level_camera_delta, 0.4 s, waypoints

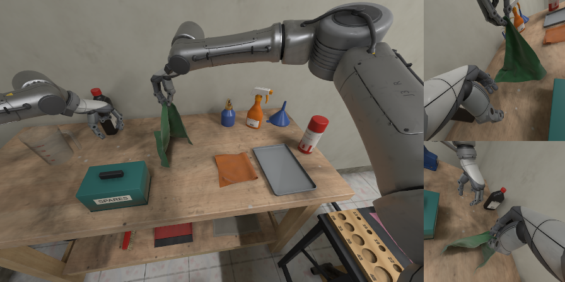R -162 315 552, 0 100 0, -87 0 50, 0, tips 18 45 133, 25 60 135, 7 59 134, -11 47 61. L -376 401 497, 0 100 0, -53 0 -85, 50, tips 13 -18 134, 25 -84 135, 7 -84 136, -11 -44 72. Base. Head -8 42. Camera 734, 0 67 74, 100 0 0

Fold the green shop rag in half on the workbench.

R480444500500500500501t499502499i500498499m500498499r500500500 L500500500500500500501t500500500i500500500m500500500r500500499 B500500500
